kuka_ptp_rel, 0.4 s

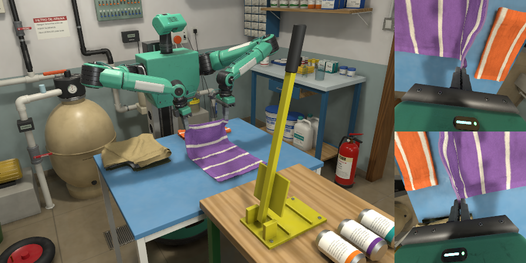R joints 111 38 -113 121 -76 64 -13, 468 -100 971, -4 18 -98, 100 0 -4, 4. L joints 114 36 -115 120 103 -72 -12, 469 130 971, -3 0 -100, -100 0 3, 3. Torso joints 606. Base. Camera 1776 -706 1586, -81 41 -41, 47 88 -5

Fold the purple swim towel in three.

R: PTP_REL {A1 -5.88, A2 -2.50, A3 0.95, A4 -12.02, A5 8.34, A6 4.37, A7 -10.62}
R: GRIP(6.0)
L: PTP_REL {A1 -5.94, A2 -2.67, A3 0.61, A4 -12.22, A5 7.04, A6 -3.71, A7 -10.44}
L: GRIP(0.0)
